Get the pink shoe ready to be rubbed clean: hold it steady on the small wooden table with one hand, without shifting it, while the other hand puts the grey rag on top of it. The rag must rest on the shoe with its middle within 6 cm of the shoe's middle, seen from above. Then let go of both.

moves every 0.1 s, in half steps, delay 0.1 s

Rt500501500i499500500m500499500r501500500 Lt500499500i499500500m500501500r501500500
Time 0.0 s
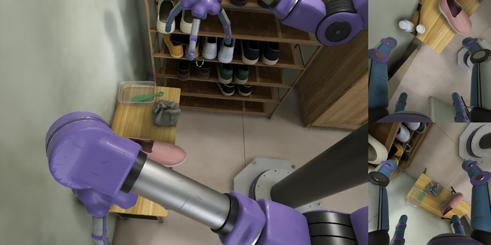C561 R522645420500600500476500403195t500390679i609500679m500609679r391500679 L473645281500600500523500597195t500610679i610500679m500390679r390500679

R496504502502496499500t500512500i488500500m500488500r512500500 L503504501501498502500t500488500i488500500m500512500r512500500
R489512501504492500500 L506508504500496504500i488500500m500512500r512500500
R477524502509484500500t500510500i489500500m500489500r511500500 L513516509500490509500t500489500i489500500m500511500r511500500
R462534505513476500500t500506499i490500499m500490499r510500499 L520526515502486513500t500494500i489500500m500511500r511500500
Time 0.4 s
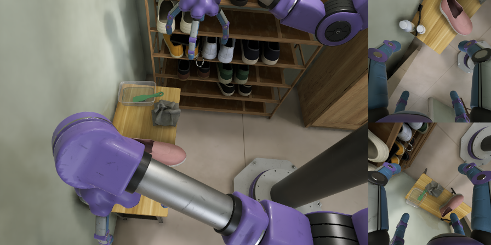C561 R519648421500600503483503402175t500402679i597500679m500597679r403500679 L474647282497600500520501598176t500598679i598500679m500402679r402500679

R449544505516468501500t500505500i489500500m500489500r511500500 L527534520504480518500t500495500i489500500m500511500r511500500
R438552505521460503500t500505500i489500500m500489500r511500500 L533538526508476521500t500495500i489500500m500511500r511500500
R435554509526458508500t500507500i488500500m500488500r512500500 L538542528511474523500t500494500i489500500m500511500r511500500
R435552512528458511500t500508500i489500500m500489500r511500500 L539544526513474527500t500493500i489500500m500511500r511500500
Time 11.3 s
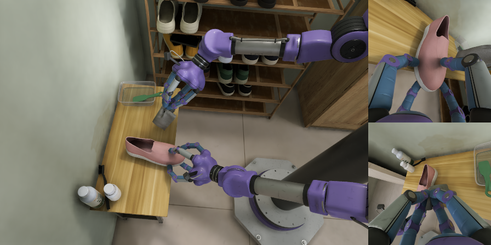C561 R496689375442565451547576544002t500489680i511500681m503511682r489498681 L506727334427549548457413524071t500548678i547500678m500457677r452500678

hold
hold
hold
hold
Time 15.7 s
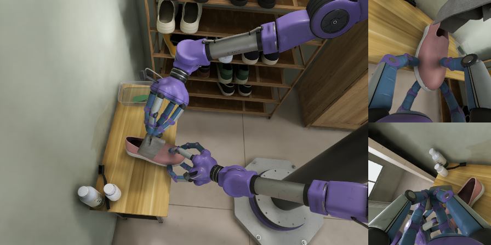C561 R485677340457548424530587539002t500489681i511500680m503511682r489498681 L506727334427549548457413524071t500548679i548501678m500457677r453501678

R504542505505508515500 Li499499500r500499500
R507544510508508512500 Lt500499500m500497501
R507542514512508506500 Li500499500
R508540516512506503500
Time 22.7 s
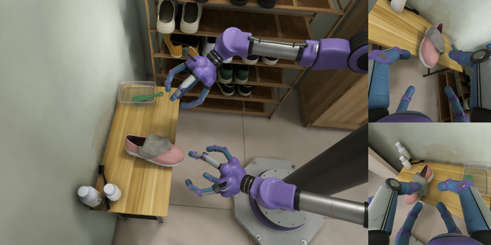C561 R504684380432561458524572565061t500460679i540500679m500540679r460500678 L527710320428550548457413524127t500573679i573500679m500427679r426500679

hold
hold
hold
hold
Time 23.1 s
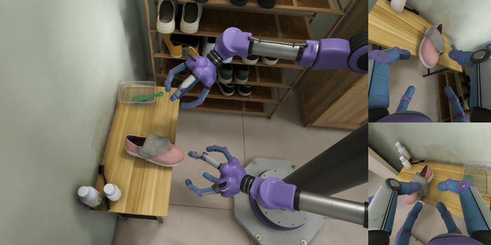C561 R504684380432561458525572565061t500460679i540500679m500540679r460500678 L527710320427549548457413524127t500573679i573500679m500427679r426500679

hold
hold
hold
hold
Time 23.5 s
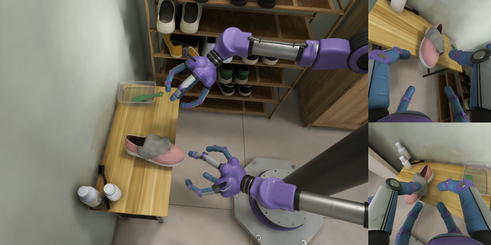C561 R504684380432561458525572565061t500460679i540500679m500540679r460500678 L527710320427549548457413524127t500573679i573500679m500427679r426500679

done
